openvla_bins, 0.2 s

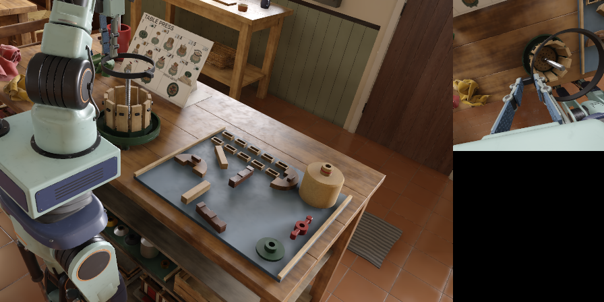R -399 -348 1351, -12 84 54, 78 41 -47, 29. Base. Camera 830, 15 -81 -56

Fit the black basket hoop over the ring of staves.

123 149 143 129 129 129 0 128 128 128
